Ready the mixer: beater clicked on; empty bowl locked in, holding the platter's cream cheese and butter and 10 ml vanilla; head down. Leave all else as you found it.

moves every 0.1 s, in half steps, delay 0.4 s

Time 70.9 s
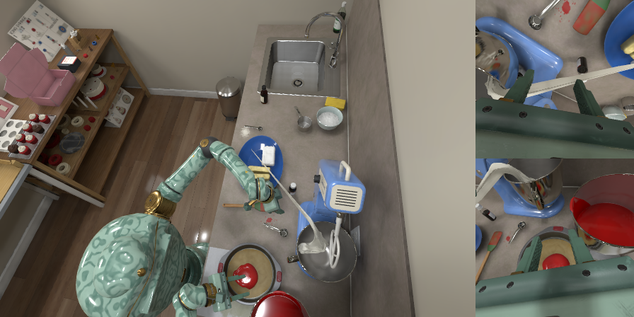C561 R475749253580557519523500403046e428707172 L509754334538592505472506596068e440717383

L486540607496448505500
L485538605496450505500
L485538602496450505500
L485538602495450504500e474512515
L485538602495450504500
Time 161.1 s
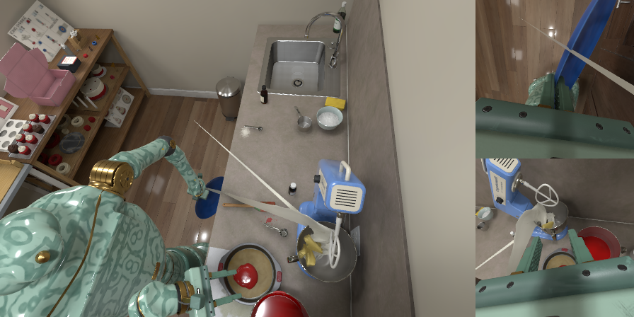C561 R475682253580557518523500403046e420657172 L399837370481598510594521475004e389717389

L486472501502466486500
L488472501503468485500
L488470501503468485500
L490468503506468485500
L491468502507470482500
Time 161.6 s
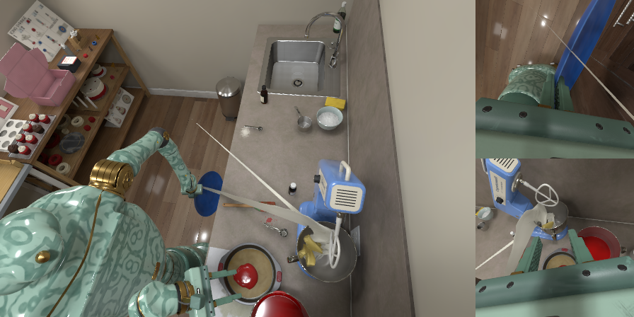C561 R475682253580557518523500403046e420657172 L395831371490599505599510507004e383710395

L491468502508472481500
L492466503510472480500
L495464504513472480500
L497464502514474479500
L498462504516476478500
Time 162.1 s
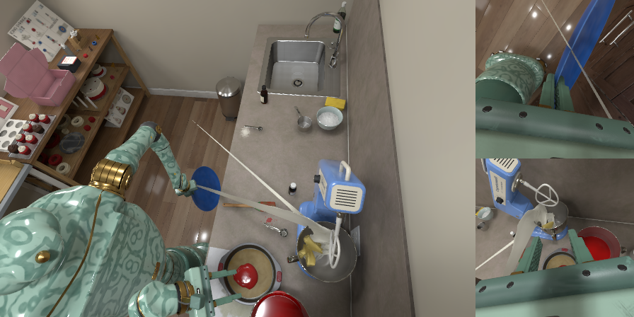C561 R475682253580557518523500403046e420657172 L392823371504600507594494534004e375705399

L498462504516478475500
L499460506519478475500
L502458506522480476500
L504456505522482476500
L504456505523482475500
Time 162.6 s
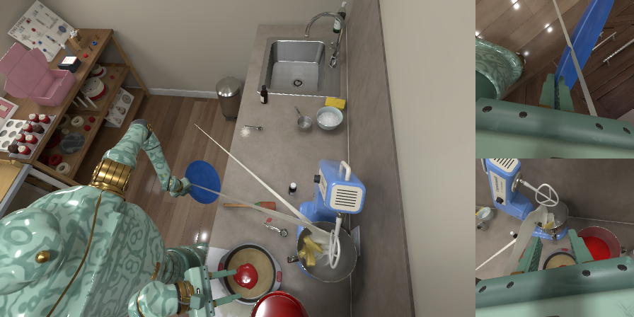C561 R475682253580557518523500403046e420657172 L392815372519596521580473553004e366703399

L502454506526482475500
L502454506528482474500
L502452506528484474500
L502452506526484475500
L501452504526484475500
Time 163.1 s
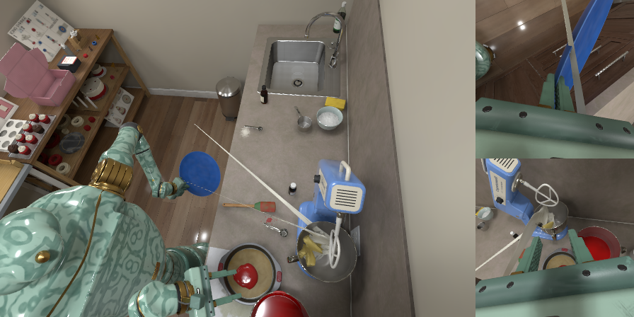C561 R475682253580557518523500403046e420657172 L392804374532585542561448560004e354705395

L501452504528484474500
L501456504529484475500
L501470502521490484500
hold
hold
